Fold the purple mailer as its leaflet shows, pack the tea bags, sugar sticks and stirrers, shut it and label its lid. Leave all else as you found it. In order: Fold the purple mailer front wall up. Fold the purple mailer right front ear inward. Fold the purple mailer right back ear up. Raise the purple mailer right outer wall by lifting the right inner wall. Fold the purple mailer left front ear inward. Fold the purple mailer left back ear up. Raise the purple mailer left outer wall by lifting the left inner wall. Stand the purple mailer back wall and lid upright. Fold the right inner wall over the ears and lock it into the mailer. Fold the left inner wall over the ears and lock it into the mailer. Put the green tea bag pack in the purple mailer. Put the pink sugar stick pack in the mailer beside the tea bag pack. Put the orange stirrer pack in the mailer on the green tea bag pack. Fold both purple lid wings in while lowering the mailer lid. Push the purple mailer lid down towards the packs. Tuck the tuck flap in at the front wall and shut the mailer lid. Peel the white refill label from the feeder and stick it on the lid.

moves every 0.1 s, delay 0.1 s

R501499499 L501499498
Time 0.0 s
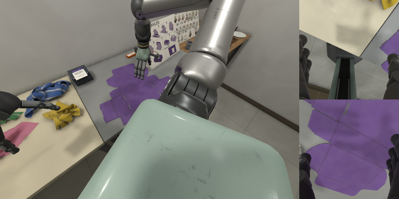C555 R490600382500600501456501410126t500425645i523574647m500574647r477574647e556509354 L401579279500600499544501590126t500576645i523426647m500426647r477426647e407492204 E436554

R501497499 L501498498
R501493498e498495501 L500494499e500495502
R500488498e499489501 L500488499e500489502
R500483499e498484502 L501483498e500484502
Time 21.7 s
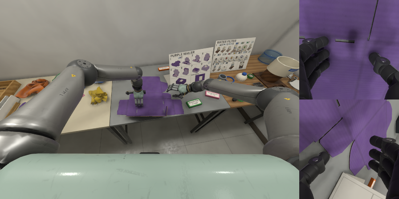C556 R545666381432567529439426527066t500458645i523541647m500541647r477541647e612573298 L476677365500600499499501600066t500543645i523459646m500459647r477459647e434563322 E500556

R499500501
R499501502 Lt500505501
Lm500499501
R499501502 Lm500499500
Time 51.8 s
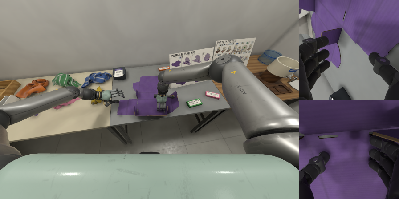C556 R520676357500600499501499400066t500457645i523541646m500541647r477541647e566558322 L436662359570564530441576475066t500543645i523459647m500459647r477459647e367574277 E500556

Rt500501500 L490516489
L501515496
L505509500
L502503501500500500500
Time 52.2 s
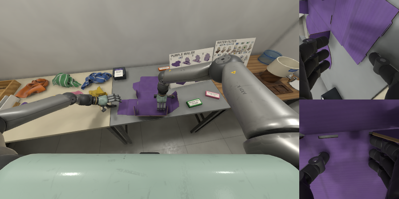C556 R520676357500600499501499400066t500457645i523541646m500541647r477541647e566558322 L433669354571564530441577475066t500543645i523459647m500459647r477459647e365575272 E500556

hold
Rr500492500
L501501501
L504504502
L508507503
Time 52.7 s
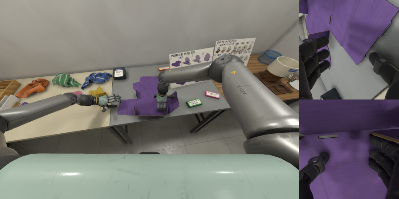C556 R520676357500600499501499400066t500457645i523541646m500541646r477541646e566558322 L433669354571564530441577475066t500543645i523459647m500459647r477459647e366576273 E500556

L510507502
Rt500502501 L509504501
L509502501
L509501501t500503501
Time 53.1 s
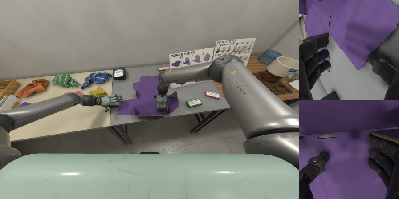C556 R520676357500600499501499400066t500457645i523541646m500541646r477541646e566558322 L436671355570564530441577475064t500540644i523459647m500459647r477459647e367578274 E500556

Rr500492501 L508501500
Ri500500501 Lt500503501
hold
hold
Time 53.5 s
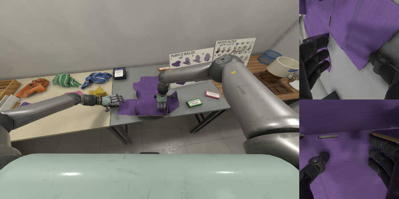C556 R520676357500600499501499400066t500457645i523541647m500541646r477541646e567558322 L437671356570565530440576475066t500542645i523459647m500459647r477459647e367578275 E500556

Lt500502501
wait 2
Rm500498501 L506500500
L505496500t500502501
Ri500499500 L506490500
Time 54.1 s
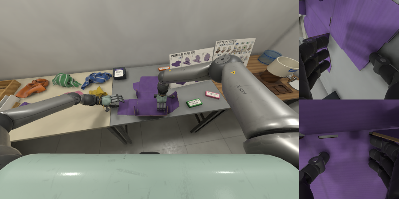C556 R520676357500600499501499400066t500457645i523541647m500541647r477541647e566558322 L437670355569565530440576475067t500544645i523459647m500459647r477459647e367577275 E500556

Ri500499500 L506483499
L509475499t500497500
Rr500491500 L512470499t500495500
Rm500497500 L517468499
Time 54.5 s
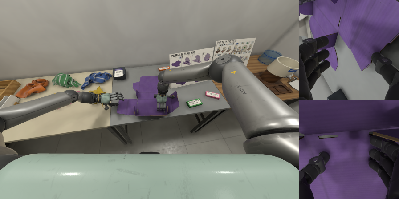C556 R520676357500600499501499400066t500458645i523541647m500541647r477542647e567558322 L439662355570565530440576475071t500547645i523459647m500459647r477459647e365574273 E500556

L521466499t500494500
L526468499t500494500
L529470499t500494500e500492505
L532475499t500494499e502494508
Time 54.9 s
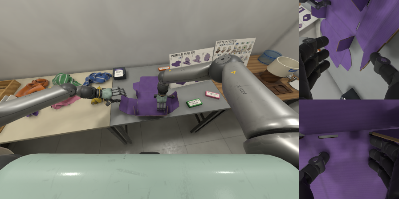C556 R520676357500600499501499400066t500457645i523541647m500541647r477541647e566558322 L447648355570565531440576475067t500544645i523459647m500459647r477459647e364570272 E500556

L534479499
L537483499499500499500
L538487500t500499500
Rt500502500 L539492500
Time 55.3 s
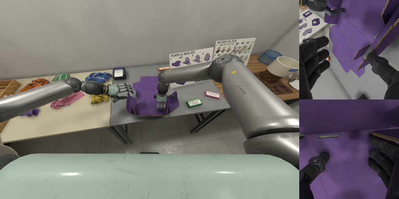C556 R520676357500600499501499400066t500457645i523541647m500541647r477541647e566558322 L461639355570565530441576475063t500539644i523459647m500459647r477459647e365569276 E500556

L539496500t500501500
L540500500t500502501
L539506500t500503501
Ri500499499m500498500 L537511500e520512519
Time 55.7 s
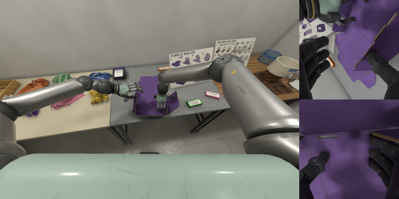C556 R520676357500600499501499400066t500457645i523541647m500541647r477541647e566558322 L478638355570564530441576475063t500540645i523459647m500459647r477459647e371573284 E500556

L534514501t500503500e520512518
Ri500499500 L527513501e517512513
Ri500501501 L519511500e512510508
Rm500498501 L511506500
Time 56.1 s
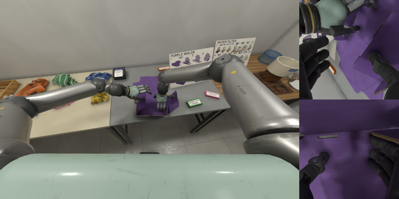C556 R520676356500600499501499400066t500457645i523540646m500541646r477541646e566558322 L491644355570565530441576475066t500543645i523459647m500459647r477459647e379578291 E500556

Lt500501500
Rr500491501
hold
Rt500502501
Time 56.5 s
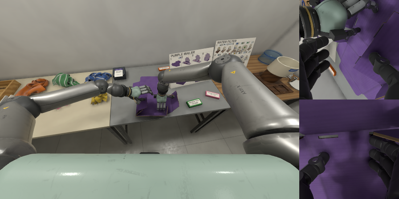C556 R520676357500600499501499400066t500457645i523540647m500541647r477541646e566558322 L492644355570564530441577475066t500543645i523459647m500459647r477459647e381579292 E500556

Ri500502500
hold
Rr500490500
hold
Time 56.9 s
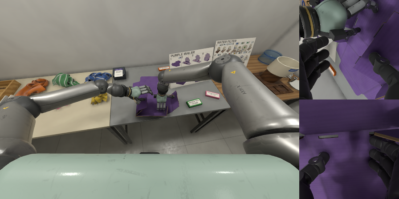C556 R520676357500600499501499400066t500457645i523541647m500541647r477541647e566558322 L492644355570564530441577475066t500543645i523459647m500459647r477459647e381579292 E500556

hold
hold
hold
hold
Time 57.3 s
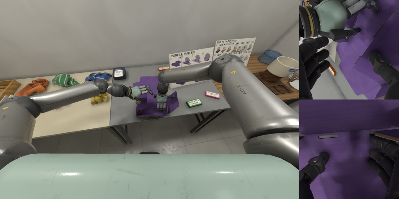C556 R520676357500600499501499400066t500457645i523541647m500541647r477541647e566558322 L492644355570564530441577475066t500543645i523459647m500459647r477459647e381579292 E500556

hold
L483497501
Rt500503501 L466494502
L459493502
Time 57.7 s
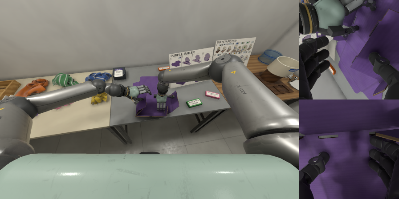C556 R519676356500600499501499400066t500457645i523541646m500541647r477541647e566558322 L487643355570565530440576475066t500543645i523459647m500459647r477459647e379578291 E500556

L461494501
L460497502
Rt500501501i500501500m500500501r500492500 L461500502e484488482
R501513498t500499501i500502500m500501501r500493501 L461501501t500499500e486487484
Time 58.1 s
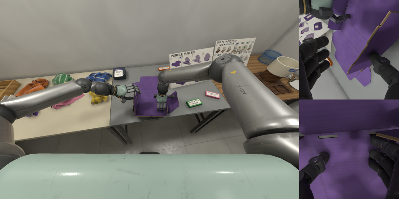C556 R520676357500600499501499400066t500457645i523542647m500541647r477541647e566558322 L469641355570564530441577475067t500543645i523459647m500459647r477459647e370573282 E500556

R501511497i500503500m500502501r500494501 L461499502t500498500i500502500m500502500r500502500
R500505497t500498500i500502500 L465495506499502502500t500495500i500505500m500505500r500505500
R497499497m500503500r500495500 L471492512497504505500t500492500i500509500m500509500r500509500
R485493497t500498500r500497500 L486491524494507510500t500489500i500511500m500511500r500511500
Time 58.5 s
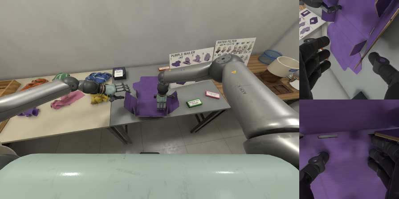C556 R520675356500600499501499400068t500456645i523544647m500541647r477540647e567557322 L453640357570566528439575475062t500541645i523462647m500461647r477462647e365568275 E500556

R474487497t500501500i500498500m500499500 L500491535491510516500t500488500i500512500m500512500r500512500
R468489496t500502500m500499500r500502500 L511498539490512520500t500497500i500502500m500502500r500502500
R468496496t500501500i500499500r500504500 L518507537490513521500t500499500i500501500m500501500r500501500
R477504497t500501499i500498500m500499499 L522514531492512520500t500498500i500502500m500502500r500502500
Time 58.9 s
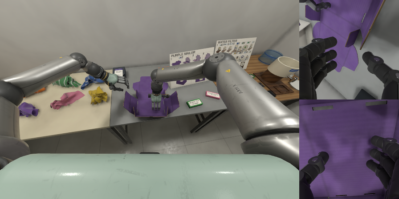C556 R508672354500600499501499400068t500456645i523542647m500542647r477538647e560556321 L452639370555583508420556478043t500532645i523471647m500471647r477471647e378562294 E500556

R487509498 L524518524494511520500t500497500i500501500m500501500r500501500
R495511498 L523520517495510518500t500486496i500507498m500507498r500507498
R497508498 L522517512497508516500t500498500i500502500m500502500r500502500
R500506499 L519516507498507514500t500497500i500502500r500502500e576497517
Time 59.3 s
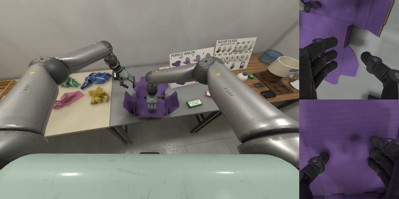C556 R502676353501600498501498400066t500457645i523541647m500541646r477541647e552560320 L460648380532594492406531488034t500526644i523474646m500474646r477474646e411557316 E500556

R501507498 L517518504498507513500t500489497i500506499m500506499r500506499e580503510
R501509498 L516515506498506512500t500501500i500500501m500501500r500500501e584513501
R501510498t500500501 L517513505499506510500i500499500r500499500e573521494
R501511498 L515509504500506509500t500506502i500497501e547517492
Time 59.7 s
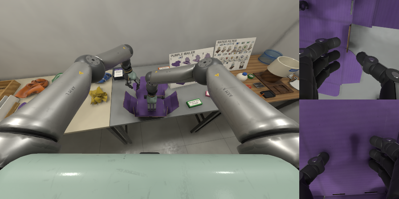C556 R502676354500600498501498400067t500457644i523541646m500541646r477541646e551560321 L467654384514598487401513496027t500522643i523477646m500477646r477477646e444558321 E500556

Rm500499501 L508506500m500498501e523510495
Rm500499501 Le506505498
Rt500500501r500499501
L498501499
